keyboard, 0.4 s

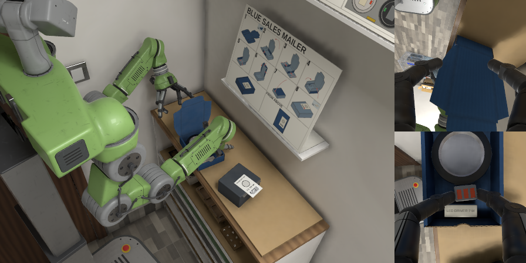R 38 1122 942, -18 92 34, 89 1 46, 25, tips 17 -12 144, 18 29 150, -18 104 128, -18 -104 128. L -97 1007 1095, 31 86 -40, 68 9 73, 63, tips 19 46 145, 18 -33 147, -18 -91 137, -18 92 138. Base. Camera 2050, 0 73 69, 100 0 0

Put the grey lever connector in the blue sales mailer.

R> x14 L> d51 r2 w1 k6 e17 l9 x1
